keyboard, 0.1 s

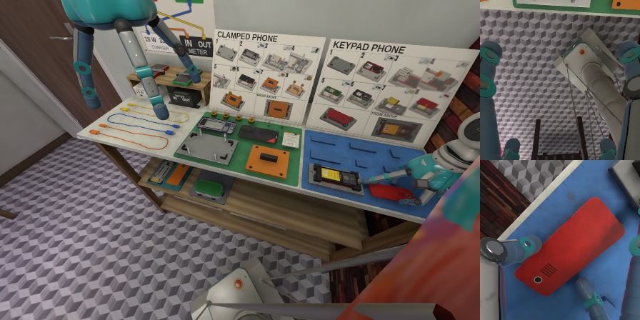R 438 392 216, -5 100 1, 25 0 97, 50, tips 0 -32 123, 92 0 112, 0 32 123, -94 0 110. L -137 116 238, 0 100 0, 85 0 52, 126, tips 0 73 123, 73 0 123, 0 -73 123, -73 0 123. Base. Camera 417, 0 77 64, 100 0 0

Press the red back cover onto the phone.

-
